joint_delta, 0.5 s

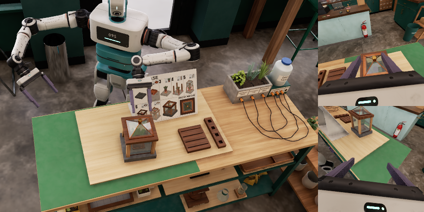R joints 80 59 -83 79 -47 62 -69, 564 -223 200, 20 76 -62, 97 -26 0, 128. L joints 126 55 -119 127 -127 88 102, 533 328 312, 70 40 -58, 50 -87 0, 78. Torso joints 402. Base. Camera 1596 608 1600, -65 -12 -75, -30 95 11

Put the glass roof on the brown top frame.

R500500500499500500500500 L595665491593520531391512 B500500500
